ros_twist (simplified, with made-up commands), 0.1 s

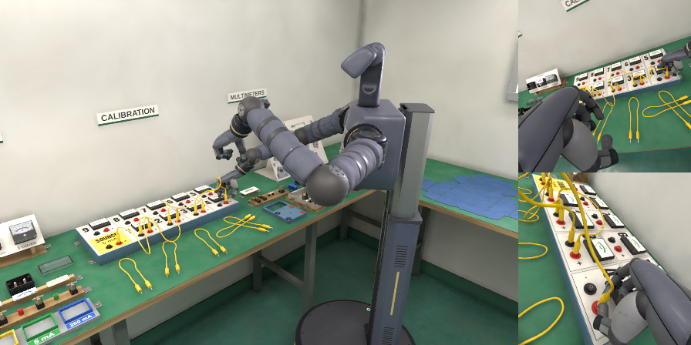R 597 -108 60, 3 30 -95, 99 9 6, 1, tips 18 34 107, 19 56 107, 7 45 62, -10 43 56, -22 41 51. L 474 247 370, -8 -19 -98, -93 37 1, 13, tips 17 -27 106, 17 -67 107, 7 -43 74, -10 -40 66, -21 -39 60. Base. Camera 227 1313 776, 14 -92 -37, -99 -15 0

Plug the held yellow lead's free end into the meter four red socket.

right_twist: {linear: {x: 0.000, y: 0.000, z: 0.000}, angular: {x: 0.00, y: 0.00, z: 0.00}}
right_gripper: {position: 0.000}
right_thumb: {thumb_x: -0.011, thumb_y: -0.062, thumb_z: 0.011}
right_index: {index_x: -0.010, index_y: 0.058, index_z: 0.013}
right_middle: {middle_x: 0.000, middle_y: 0.000, middle_z: 0.000}
right_ring: {ring_x: 0.000, ring_y: 0.000, ring_z: 0.000}
right_little: {little_x: 0.000, little_y: 0.000, little_z: 0.000}
left_twist: {linear: {x: 0.000, y: 0.000, z: 0.000}, angular: {x: 0.00, y: 0.00, z: 0.00}}
left_gripper: {position: 0.014}
left_thumb: {thumb_x: 0.000, thumb_y: 0.000, thumb_z: 0.000}
left_index: {index_x: 0.000, index_y: 0.000, index_z: 0.000}
left_middle: {middle_x: 0.000, middle_y: 0.000, middle_z: 0.000}
left_ring: {ring_x: 0.000, ring_y: 0.000, ring_z: 0.000}
left_little: {little_x: 0.000, little_y: 0.000, little_z: 0.000}
cmd_vel: {linear: {x: 0.000, y: 0.000}, angular: {z: 0.00}}
